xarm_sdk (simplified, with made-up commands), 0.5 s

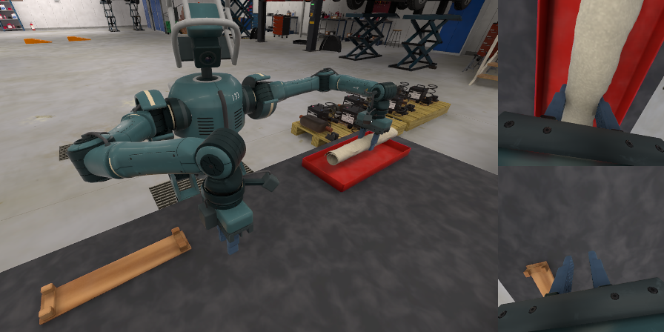R 554 -211 138, 0 0 -100, 100 -1 0, 26. L 411 485 80, 0 0 -100, -100 0 0, 40. Base. Camera 818 -335 525, -69 45 -57, 54 84 1
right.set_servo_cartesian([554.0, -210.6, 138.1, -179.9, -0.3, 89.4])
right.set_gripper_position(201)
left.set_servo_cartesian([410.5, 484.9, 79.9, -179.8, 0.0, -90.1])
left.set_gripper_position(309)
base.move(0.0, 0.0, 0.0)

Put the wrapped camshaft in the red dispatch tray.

right.set_servo_cartesian([553.3, -211.4, 138.4, -179.9, -0.3, 89.4])
left.set_servo_cartesian([406.4, 484.9, 55.5, -179.9, -0.5, -89.6])
left.set_gripper_position(203)
base.move(-0.1, 0.0, 0.0)
